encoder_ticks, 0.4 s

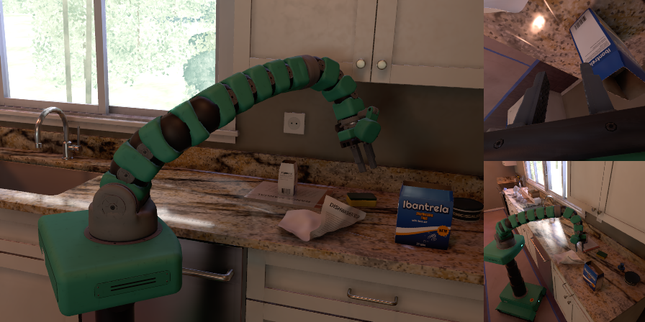R joints 31 19 -24 4 -1 30 95, 747 -33 219, 18 -37 -91, 98 17 12, 36. Torso joints 422. Camera -260 -1191 619, 44 86 -26, 89 -45 3
2396,2268,1775,2095,2042,2393,3130,36,422

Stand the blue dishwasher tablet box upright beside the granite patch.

2434,2280,1756,2086,1968,2371,2968,36,423
